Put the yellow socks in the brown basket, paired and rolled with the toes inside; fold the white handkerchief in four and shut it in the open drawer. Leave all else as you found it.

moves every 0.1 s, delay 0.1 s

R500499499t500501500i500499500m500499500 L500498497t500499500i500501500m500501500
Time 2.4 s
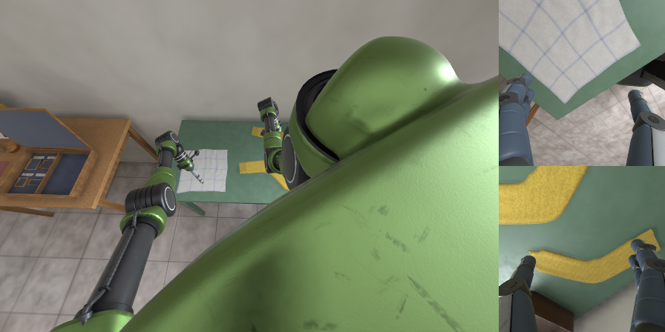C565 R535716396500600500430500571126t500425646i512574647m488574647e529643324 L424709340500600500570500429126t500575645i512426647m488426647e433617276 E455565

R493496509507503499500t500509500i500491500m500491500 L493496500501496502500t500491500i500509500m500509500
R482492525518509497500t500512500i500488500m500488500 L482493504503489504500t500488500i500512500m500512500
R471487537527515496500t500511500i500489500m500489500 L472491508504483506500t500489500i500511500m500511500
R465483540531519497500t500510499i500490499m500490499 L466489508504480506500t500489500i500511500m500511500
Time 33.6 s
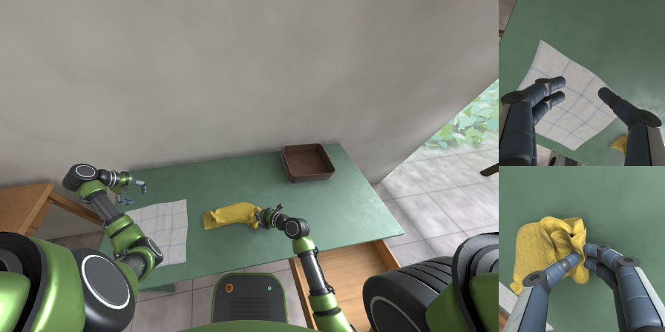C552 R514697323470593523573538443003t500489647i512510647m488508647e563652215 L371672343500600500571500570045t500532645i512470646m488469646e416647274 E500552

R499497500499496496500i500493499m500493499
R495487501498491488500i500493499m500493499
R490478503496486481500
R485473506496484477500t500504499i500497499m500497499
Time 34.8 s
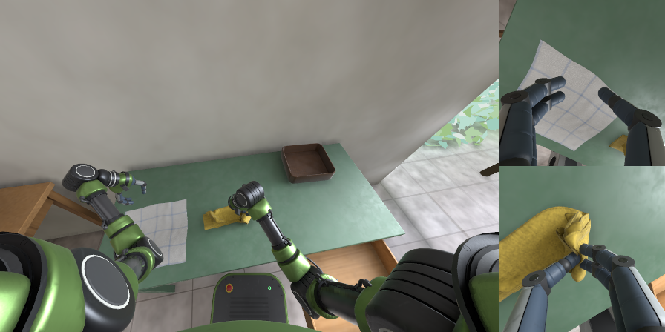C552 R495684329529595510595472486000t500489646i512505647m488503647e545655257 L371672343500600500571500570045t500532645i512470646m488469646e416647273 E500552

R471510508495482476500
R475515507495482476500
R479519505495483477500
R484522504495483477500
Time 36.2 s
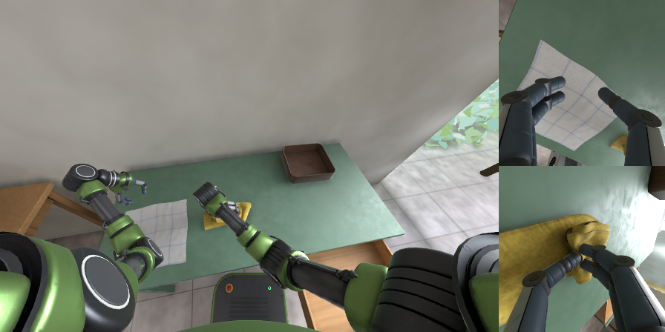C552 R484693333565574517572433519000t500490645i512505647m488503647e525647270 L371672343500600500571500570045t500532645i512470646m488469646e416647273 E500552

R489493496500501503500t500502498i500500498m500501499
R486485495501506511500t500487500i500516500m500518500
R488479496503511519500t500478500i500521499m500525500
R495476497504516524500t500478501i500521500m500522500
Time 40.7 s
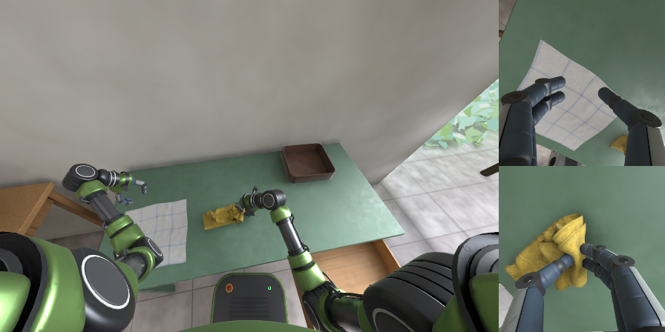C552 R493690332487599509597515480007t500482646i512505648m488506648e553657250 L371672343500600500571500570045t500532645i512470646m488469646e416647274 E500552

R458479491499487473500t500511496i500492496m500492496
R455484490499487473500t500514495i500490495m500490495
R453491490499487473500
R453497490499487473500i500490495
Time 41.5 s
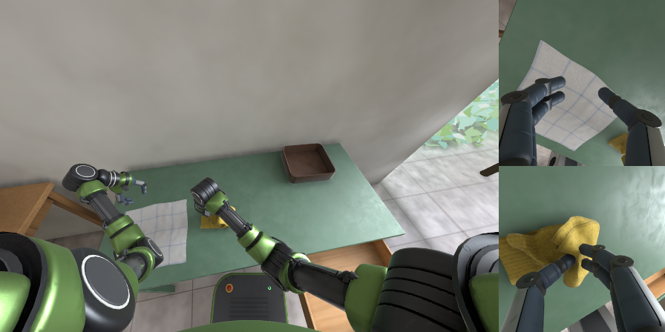C552 R466686327547588512587452510004t500484645i512505648m488505647e520645271 L371672343500600500571500570045t500532645i512470646m488469646e416647273 E500552

R485521495500489478500
R493513497499493487500
hold
hold
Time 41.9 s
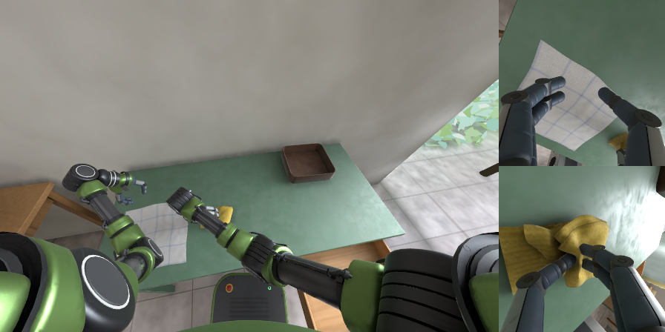C552 R461692326564574518572433520004t500484645i512505648m488505647e511639273 L371672343500600500571500570045t500532645i512470646m488469646e417647273 E500552

hold
hold
R501500499
R500499498t500511496i500491495m500492496
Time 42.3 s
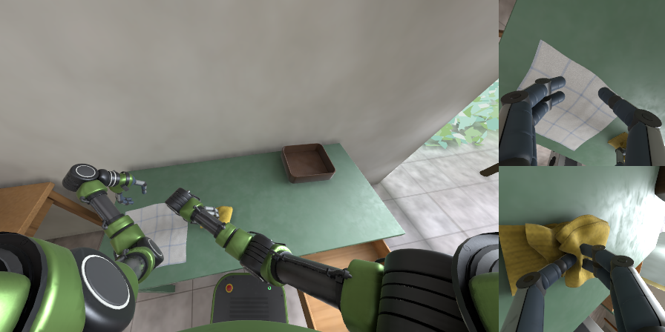C552 R461692326564574518572433521003t500484645i512505648m488505647e510639273 L371672343500600500571500570045t500532645i512470646m488469646e416647273 E500552

R495497497t500503498i500501498m500501498
R489492495500500503500t500490500i500517500m500517500
R487484495497500511500t500482501i500523500m500525500
R490477496494500521500t500481501i500522500m500526500
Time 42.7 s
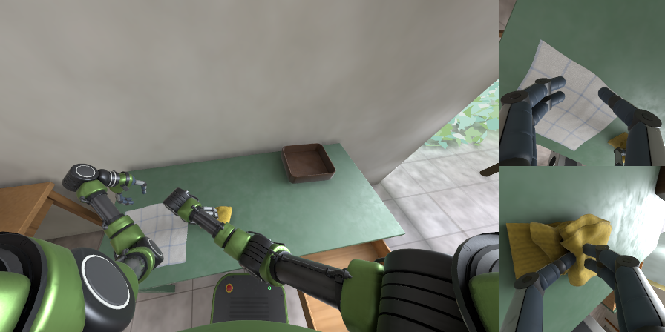C552 R458690325561577518574436521023t500477645i512517647m488518647e510639273 L371672343500600500571500570045t500532645i512470646m488469646e416647273 E500552

R499475499492500527500t500488500i500517499m500516499
R510477502492500530500t500496500i500509499m500507499
R522483505492501530500
R531488508491501530500
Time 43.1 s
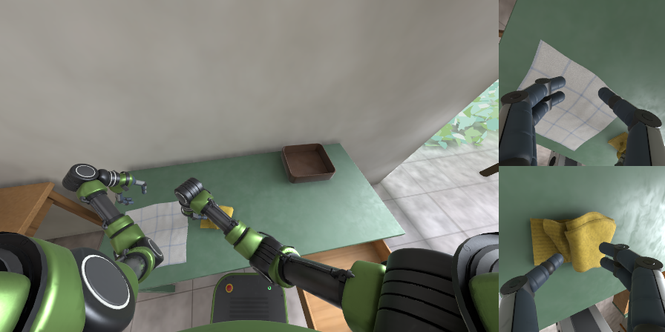C552 R458683326533594510590466526050t500466646i512533646m488533646e521645272 L371672343500600500571500570045t500532645i512470646m488469646e416647273 E500552

R536492509491501530500
R538496510491500530500
R538502510492500530500
R537507510492501530500
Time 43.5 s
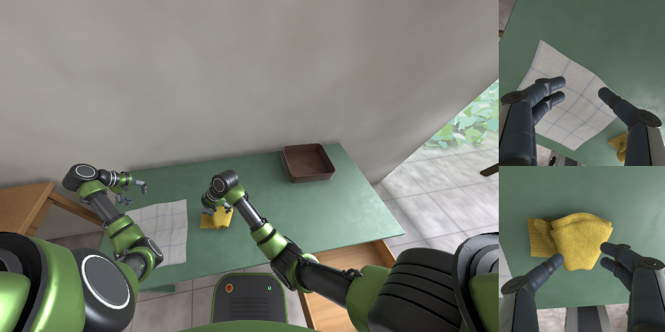C552 R469682329498600499596502527050t500466646i512533646m488533646e538652268 L371672343500600500571500570045t500532645i512470646m488469646e416647273 E500552

R536513509492501530500
R533515508492501528500
R523511505495500519500
R512506502497500510500
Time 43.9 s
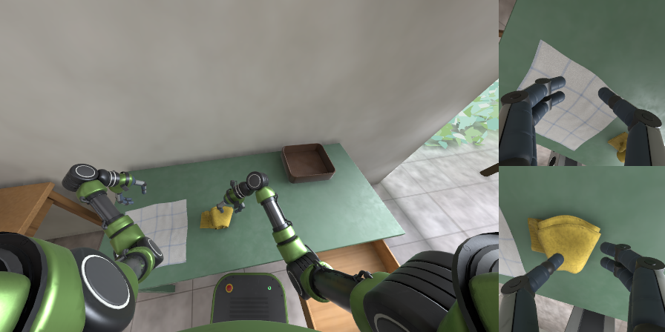C552 R479686332466594491591535524050t500466646i512533646m488533646e548654263 L371672343500600500571500570045t500532645i512470646m488469646e416647273 E500552

hold
hold
hold
R500501498500503500500t500501500i500499500
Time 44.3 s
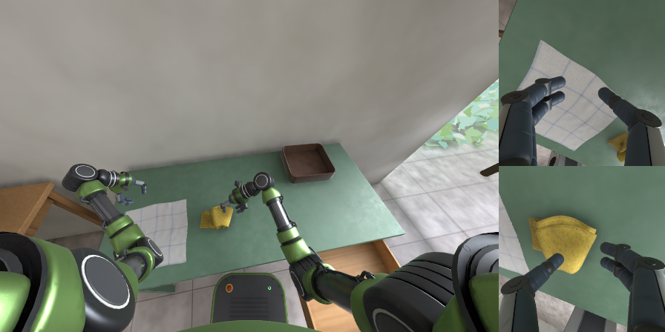C552 R480687332464593490589538524050t500466646i512533646m488533646e549654263 L371672343500600500571500570045t500532645i512470646m488469646e416647273 E500552

R496508493500518500500t500505500i500495500m500495500
R491517488500534500500
R490522486501539500500t500505500i500495500
R492522488501533500500t500505500i500495500m500495500
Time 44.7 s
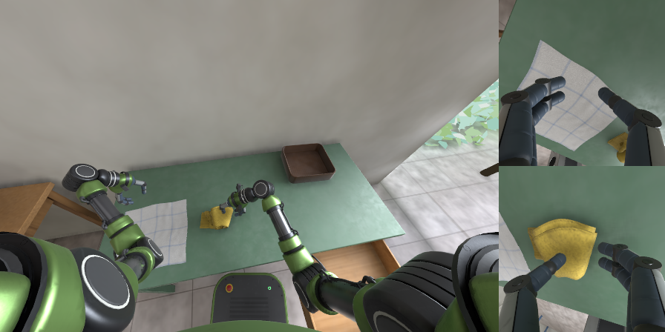C552 R477691329463593500593537497041t500470646i512529646m488529646e552656251 L371672343500600500571500570045t500532645i512470646m488469646e416647273 E500552

R496518493501520500500t500506500i500495500m500495500
R499514497t500505500i500495500
R500509499t500505500i500495500m500496500
R501505499t500506500i500495500m500496500
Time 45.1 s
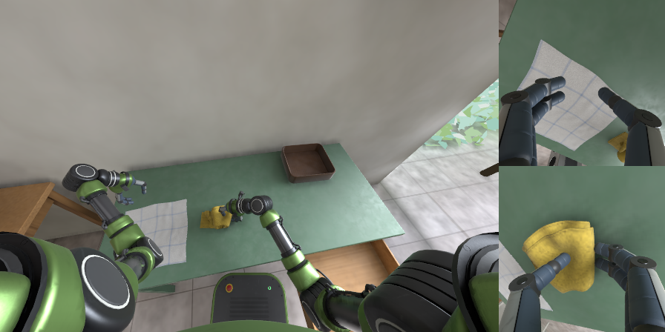C552 R476697328464593507591537481030t500476646i512523646m488524646e555657246 L371672343500600500571500570045t500532645i512470646m488469646e416647274 E500552

Ri500495500m500496500
Rt500506499i500496500m500496500
R501502499t500506499i500496500m500496500
Ri500495500m500496500
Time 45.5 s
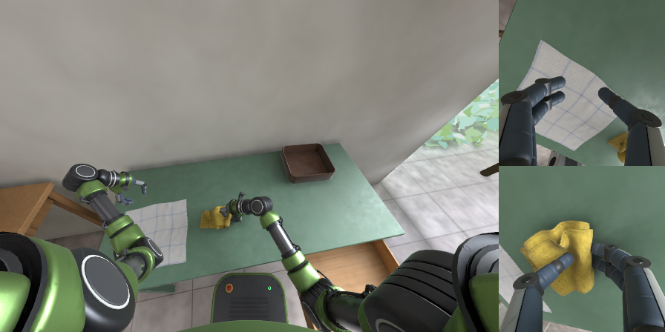C552 R476697328464593507591537481020t500482645i512518646m488519646e555657246 L371672343500600500571500570045t500532645i512470646m488469646e416647274 E500552

Rt500505500m500496500
Rt500505500i500495500m500496500
R501501499i500495500m500496500
R501502499t500500499i500495500m500496500
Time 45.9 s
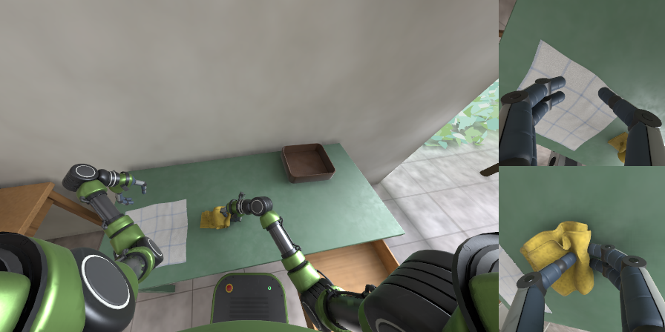C552 R476697328463593507591537481014t500484646i512514647m488516646e555657246 L371672343500600500571500570045t500532645i512470646m488469646e416647274 E500552

R501502499500500500500i500495500m500496500
Ri500494500m500495500
R501502499t500501500i500494500m500495500
R499500499500500499500t500501500i500494500m500495500
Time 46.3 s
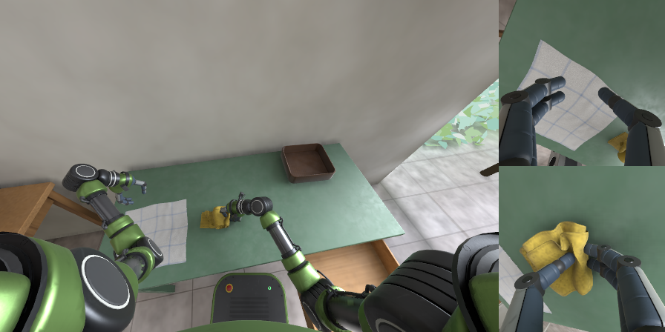C552 R476697328463593507591537481012t500482646i512510647m488512647e555657246 L371672343500600500571500570045t500532645i512470646m488469646e416647274 E500552

R492487498499497491500t500501500i500493499m500495500
R483473498499495483500t500501500i500493499m500494500
R472465497499493479500i500492499m500494500
R464465497499494478500m500493499
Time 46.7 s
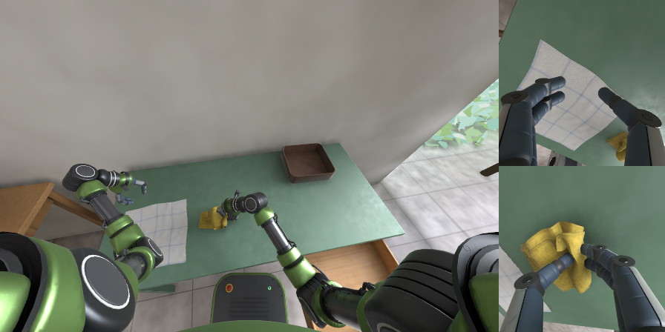C552 R472691328477597505596524486009t500480646i512505648m488508648e550656252 L371672343500600500571500570045t500532645i512470646m488469646e416647274 E500552

R458471496498494479500m500492499
R455477495498494480500t500505498i500495498m500496498
R452484495499494481500t500510497i500492496m500493497
R451490494499494482500t500514495i500489495m500491495
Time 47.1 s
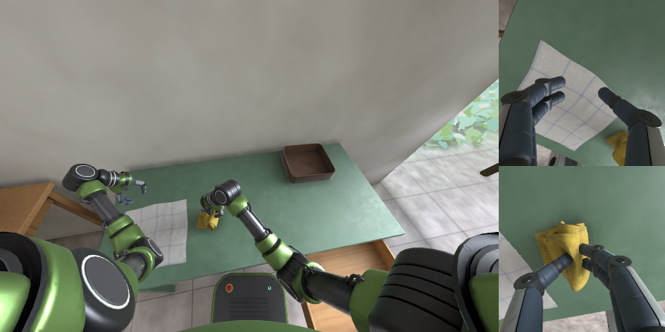C552 R458683326501600502600499492007t500480646i512503648m488506648e534651265 L371672343500600500571500570045t500532645i512470646m488469646e416647273 E500552

R450498494499494480500t500514495i500488494m500490495
R451506494498494479500
R457518495498493476500
R466525496498492476500
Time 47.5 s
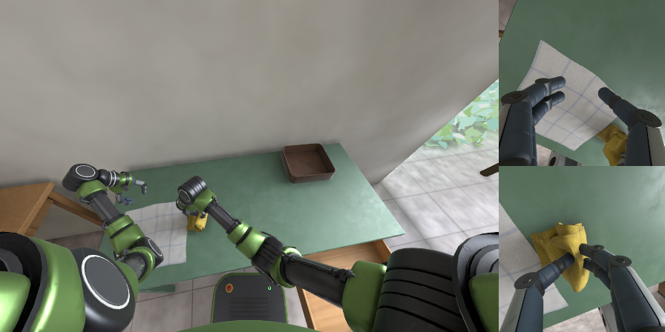C552 R442685325526597501597474500006t500482645i512504648m488506648e514640274 L371672343500600500571500570045t500532645i512470646m488469646e416647273 E500552

R479521496499494482500
hold
hold
hold
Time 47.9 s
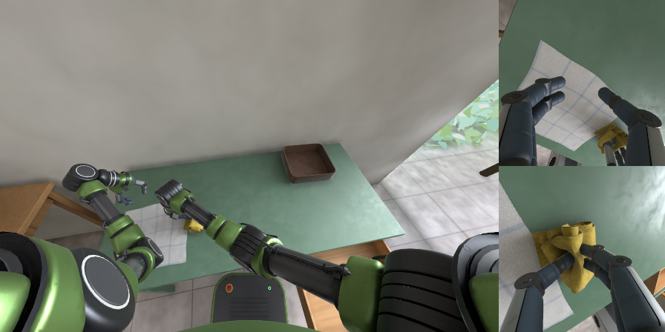C552 R437690324541591502591459505006t500482645i512504648m488506648e503632278 L371672343500600500571500570045t500532645i512470646m488469646e417647273 E500552

hold
hold
hold
hold
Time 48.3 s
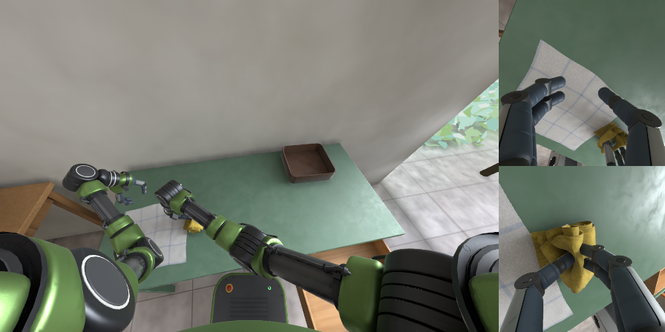C552 R436690324541591502591459505006t500482645i512504648m488506648e503632278 L371672343500600500571500570045t500532645i512470646m488469646e416647273 E500552

hold
R497498499t500508498i500493496m500494497
R492494499500500501500t500487504i500519504m500518504
R487482498500500506500t500460503i500544503m500549502
R489471499500500512500t500452501i500560499m500558499
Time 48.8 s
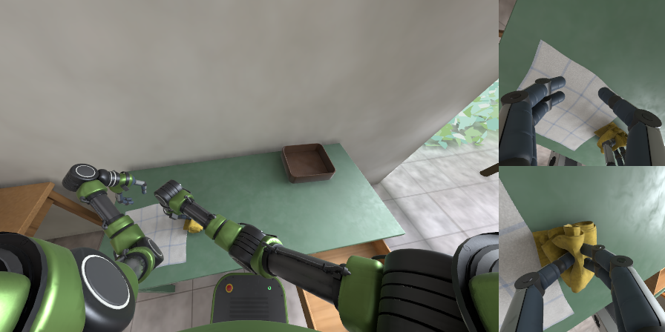C552 R435689324540592502592460505018t500478647i512512650m488514650e502631278 L371672343500600500571500570045t500532645i512470646m488469646e416647273 E500552

R507469500499500518500t500458496
R529475501499500522500t500478496i500529494m500525495
R544490500498500525500
R547501500498500525500t500498499
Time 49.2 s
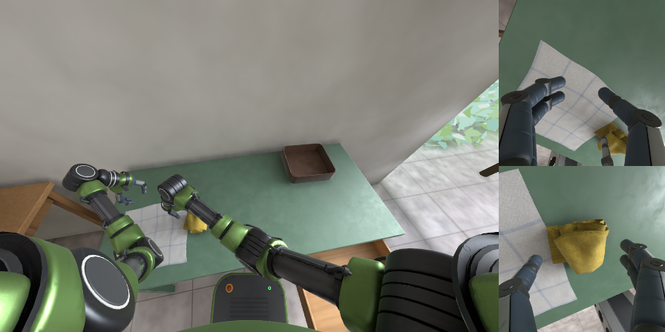C552 R437681325520598501598480505118t500431646i512565648m488566648e516641274 L371672343500600500571500570045t500532645i512470646m488469646e417647273 E500552

R535505499499500518500
R519503499500500510500
hold
hold
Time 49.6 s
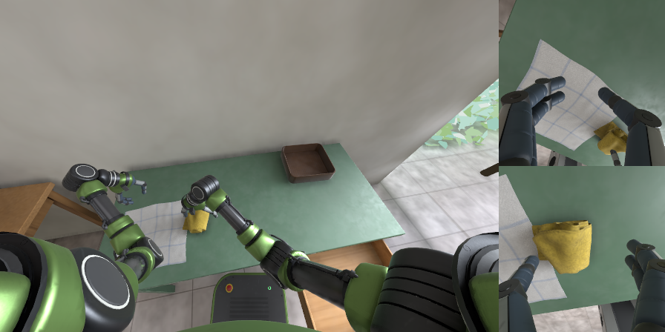C552 R446682325500600500600500505121t500430645i512569647m488569647e526648270 L371672343500600500571500570045t500532645i512470646m488469646e415647273 E500552

hold
hold
hold
hold
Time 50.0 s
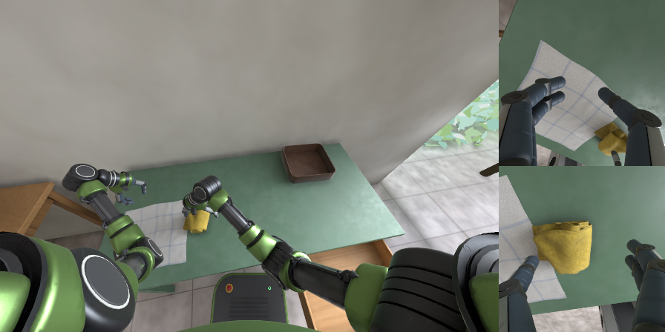C552 R447682325500600500600500505121t500430645i512569647m488569647e527648270 L371672343500600500571500570045t500532645i512470646m488469646e416647273 E500552

R501499498
hold
hold
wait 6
R490508494499497502500t500509500i500492500m500493499
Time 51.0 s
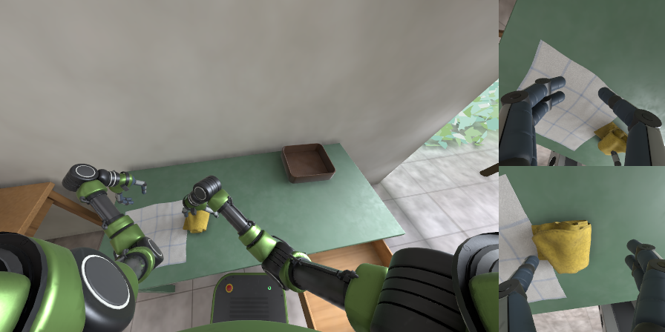C552 R447682325500600500600500505121t500430645i512569647m488569647e527648270 L371672343500600500571500570045t500532645i512470646m488469646e416647273 E500552

R480518489499495505500t500513500i500488500m500489499
R479528489499495505500t500512500i500489500m500489500
R486532492500497504500t500512500i500489500m500488500
R494531496t500512500i500489500m500488500
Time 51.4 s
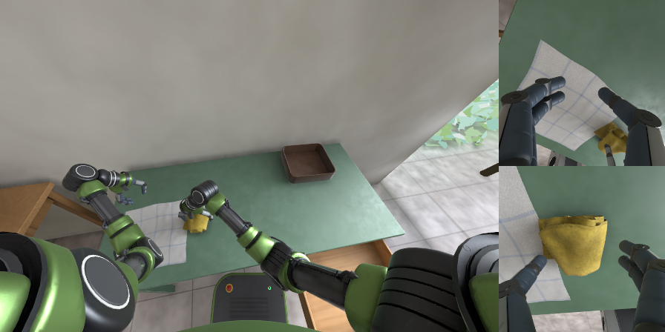C552 R441689322496600499599504510095t500444645i512556647m488556647e526648269 L371672343500600500571500570045t500532645i512470646m488469646e416647273 E500552

R498526497t500512500i500489500m500488500
R500518499t500512500i500489500m500488500
R501511499t500512500i500488500m500488500
Rt500512500i500488500m500488500
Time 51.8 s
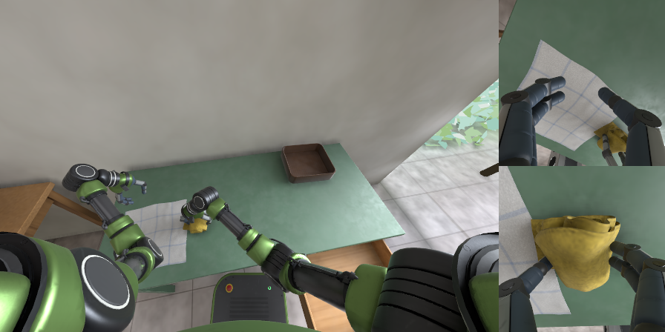C552 R440697321495600499599505511067t500458646i512543647m488542647e527648268 L371672343500600500571500570045t500532645i512470646m488469646e416647273 E500552

Rt500512500i500488500m500488500
Rt500512500i500488500m500488500
R501500499t500507500i500488500m500488500
Rt500505500i500494500m500495500
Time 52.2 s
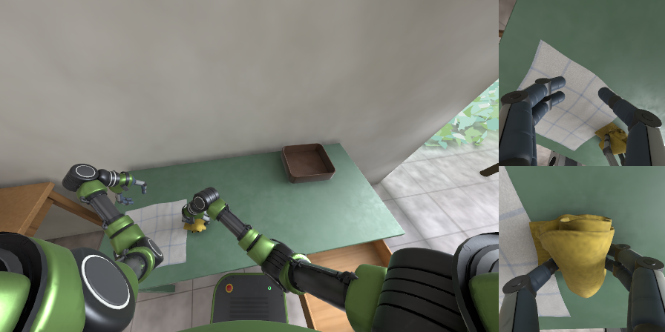C552 R440697321495600499599505510042t500470646i512530647m488529647e527648268 L371672343500600500571500570045t500532645i512470646m488469646e416647273 E500552

Rt500505500i500494500m500495500
Rt500505499i500497499m500497499
R501500499t500509497i500493498m500493498
Rt500513496i500490497m500490497
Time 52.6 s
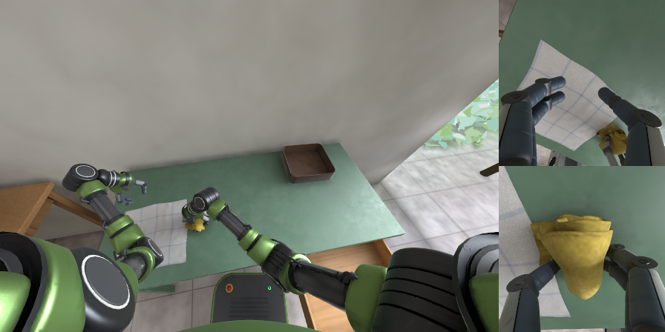C552 R440697321495600499599505510035t500474645i512526647m488526646e527648268 L371672343500600500571500570045t500532645i512470646m488469646e416647273 E500552

hold
R501500499
Rt500505499i500496499m500495499
Rt500502500i500498500m500498500
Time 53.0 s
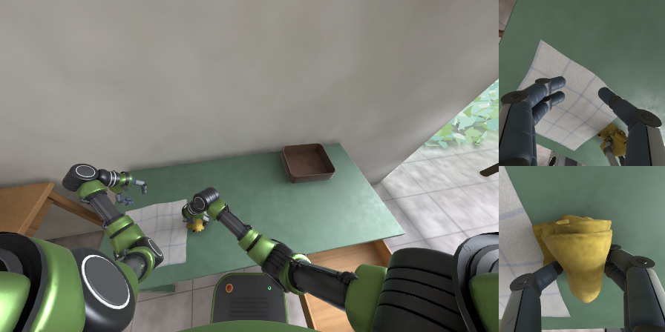C552 R440697321495600499599505510024t500480644i512521645m488521645e527648268 L371672343500600500571500570045t500532645i512470646m488469646e416647273 E500552

R501501499t500500501i500499501m500499501
Rt500500501i500500501m500500501
Rt500500501
hold
Rt500501500i500499500
Rt500501500m500499500
R501499499
R501491499i500499500
R502481500t500501500
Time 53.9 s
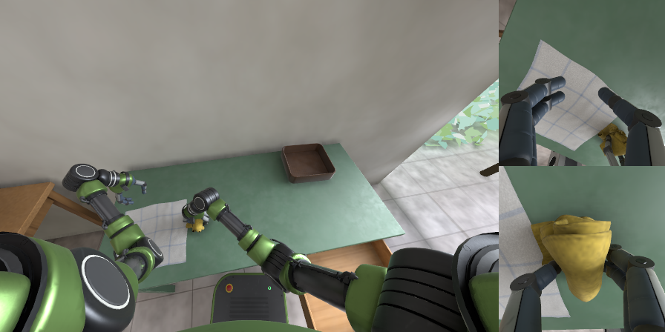C552 R440697321495600499599505510028t500477645i512523646m488522646e527649268 L371672343500600500571500570045t500532645i512470646m488469646e416647273 E500552

R505468502m500499500
R509458505
R514451507
R516450508
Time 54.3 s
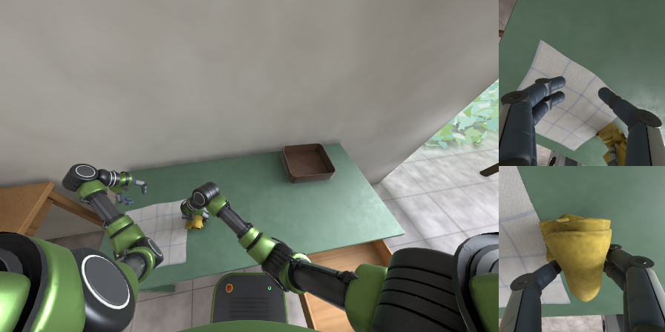C552 R442685323494600500599506511028t500477645i512522647m488522647e527648269 L371672343500600500571500570045t500532645i512470646m488469646e416647273 E500552

R513463506
hold
hold
hold
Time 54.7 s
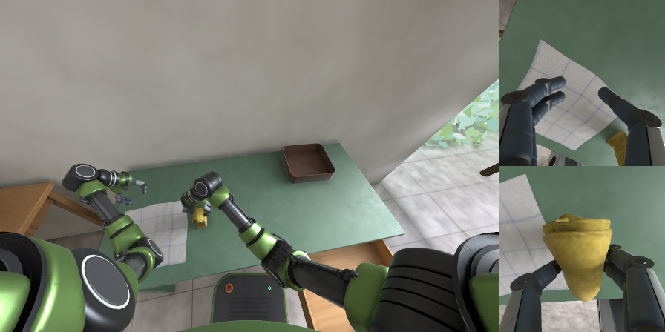C552 R445676324494600499599506511028t500477645i512522647m488522647e527648271 L371672343500600500571500570045t500532645i512470646m488469646e416647273 E500552

hold
hold
hold
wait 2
R500499500
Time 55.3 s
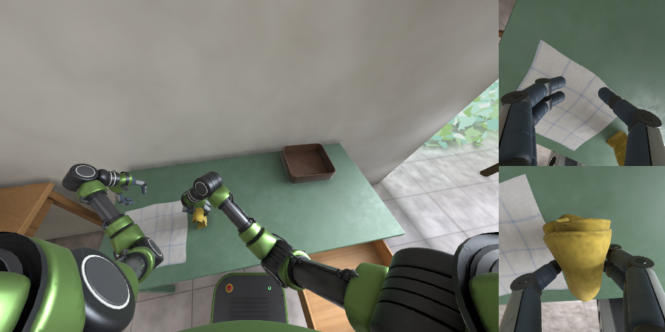C552 R445676324495600499599505511028t500477645i512522647m488522647e527648271 L371672343500600500571500570045t500532645i512470646m488469646e416647273 E500552

hold
hold
hold
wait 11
R521496510501504501500 Lt500508500i500491500m500492500
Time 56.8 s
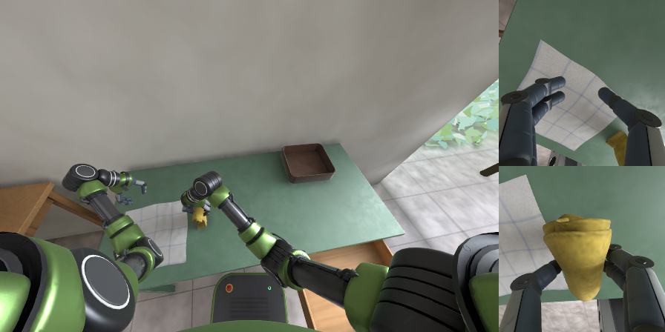C552 R445676325495600499599505511028t500477645i512522647m488522647e526647271 L371672343500600500571500570045t500532645i512470646m488469646e416647273 E500552

R540493522502508503500 Lt500517500i500483500m500484500
R556490531503512504500 Lt500521500i500479500m500479500
R560489534503513504500 Li500484500m500484500
R561489534503513504500 Li500491500
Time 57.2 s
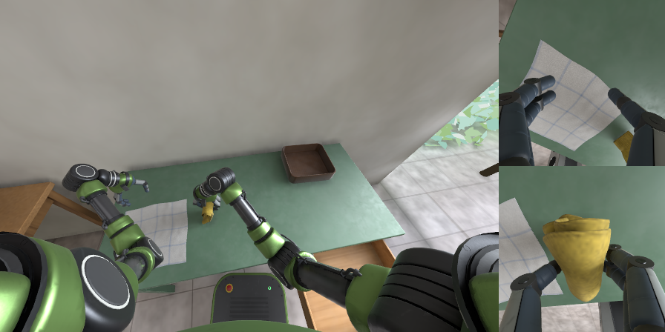C552 R460673334491600503600509499028t500477645i512522647m488522647e534650270 L371672343500600500571500570083t500551645i512451646m488450647e416647273 E500552

R560489534503513504500
R560489534503513504500
R560489534503513504500
R560490534503512504500
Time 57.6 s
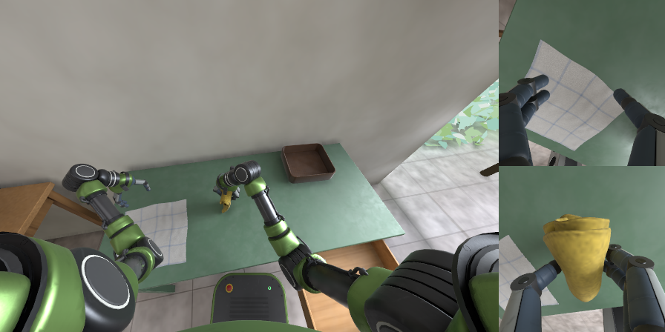C552 R480670346486599507598515485028t500477645i512522647m488522647e543652269 L371672343500600500571500570089t500554645i512447646m488447646e416647273 E500552

R560491534503512504500
R560492535503512504500
R560493535503512503500
R560495536503512503500
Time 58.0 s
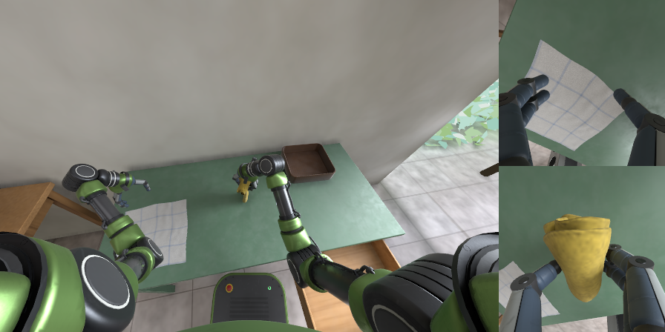C552 R500667358483598513594520472028t500478645i512522647m488522647e548652271 L371672343500600500571500570089t500554645i512447646m488447646e416647273 E500552

R559497537503512503500
R559499537503511504500
R559501538503511503500
R559502538503511503500
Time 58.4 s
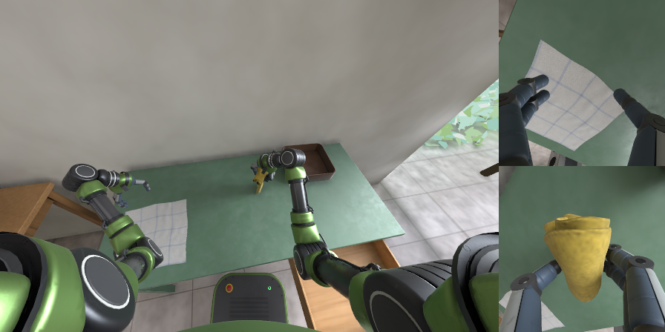C552 R520667371481596518588525460027t500478645i512522647m488522647e553651275 L371672343500600500571500570089t500554645i512447646m488447646e416647273 E500552

R558501538502511503500
R558502538502511503500
R558501538503511503500
R558502537503511503500
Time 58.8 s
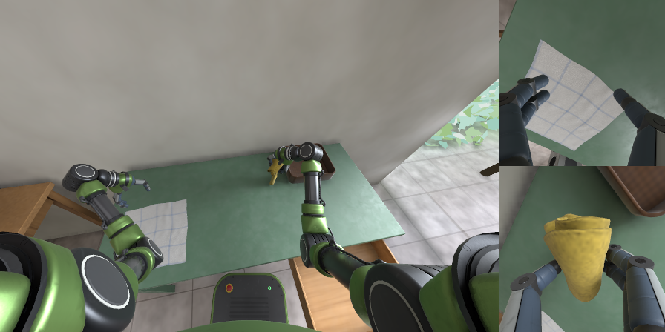C552 R539668384480595523582529450027t500478645i512522647m488522647e559649282 L371672343500600500571500570089t500554645i512447646m488447646e416647273 E500552

R558501537503511504500
R558501538503511504500
R558501538503511503500
R558502538503511503500
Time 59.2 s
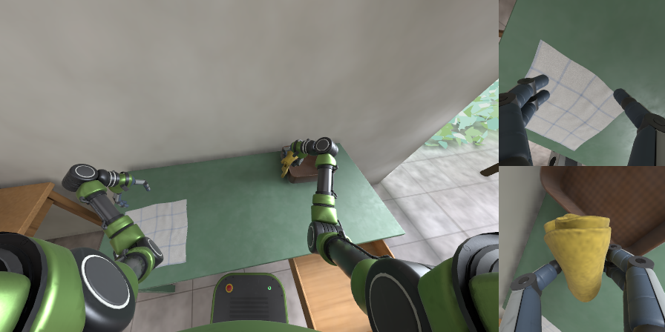C552 R558668398478593528573535441027t500478645i512522647m488522647e566644290 L371672343500600500571500570089t500554645i512447646m488447646e416647273 E500552

R557503537503511503500 L503499499
R555507535503510503500 L512500501500502500500
R550514532502509503500 L523502502500504500500
R537526522502507502500 L529503503501505500500
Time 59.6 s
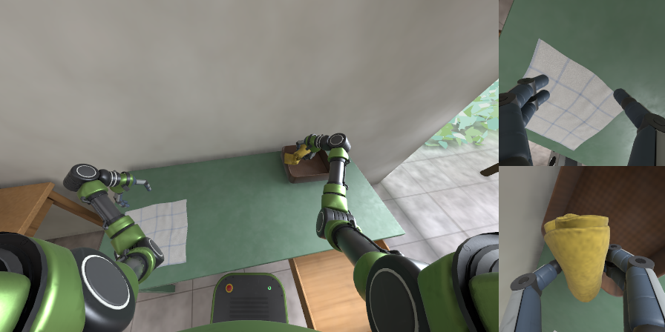C552 R577671410478592533564539434027t500478645i512522647m488522647e574637298 L374672343500600500572500569089t500554645i512447646m488447646e417647273 E500552

R523537512 L529503503501505500500
R513540500 L530502503501505500500
R510537492 L532502502501506500500
R511531487 L534502501501507500500
